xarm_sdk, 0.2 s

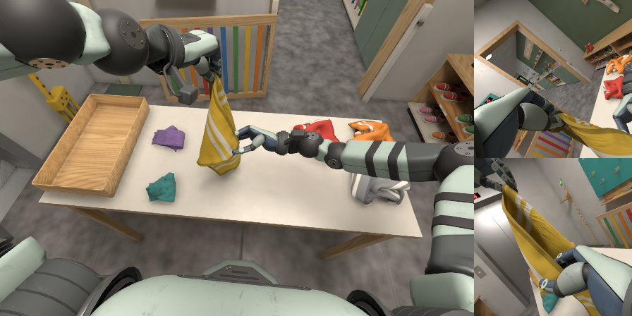R 436 44 231, -59 81 -8, 81 59 0, 14, tips 13 25 105, 18 52 106, 3 52 105, -10 53 102. L 482 84 413, 31 -16 -94, -80 48 -35, 0, tips 13 -32 106, 17 -45 106, 2 -40 107, -11 -38 102. Base. Head 5 58. Camera 123 6 687, 52 5 -85, 9 -100 0
right.set_servo_cartesian([436.5, 43.8, 231.3, 177.9, -85.5, 128.0])
right.set_gripper_position(147)
right.move_thumb(12.7, 25.5, 104.8)
right.move_index(17.5, 51.6, 105.6)
right.move_middle(3.0, 52.4, 105.5)
right.move_ring(-10.3, 52.9, 102.1)
left.set_servo_cartesian([481.8, 83.6, 413.2, -159.6, 0.9, -120.5])
left.set_gripper_position(0)
left.move_thumb(12.5, -32.1, 106.0)
left.move_index(16.9, -44.9, 106.2)
left.move_middle(2.4, -40.5, 106.8)
left.move_ring(-10.8, -37.9, 102.3)
base.move(0.0, 0.0, 0.0)
head.move(5.1, 58.1)

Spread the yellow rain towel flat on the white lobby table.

right.set_servo_cartesian([438.7, 45.1, 230.8, 177.5, -85.4, 128.5])
right.set_gripper_position(42)
right.move_thumb(12.7, 31.0, 104.8)
right.move_index(17.6, 45.6, 105.6)
right.move_middle(3.0, 46.3, 105.5)
right.move_ring(-10.3, 47.9, 102.1)
left.set_servo_cartesian([481.9, 83.4, 413.2, -159.6, 1.0, -120.5])
left.move_thumb(16.3, -67.5, 88.1)
left.move_index(15.6, -25.9, 97.8)
left.move_middle(4.7, -28.8, 99.8)
left.move_ring(-10.8, -37.8, 102.3)
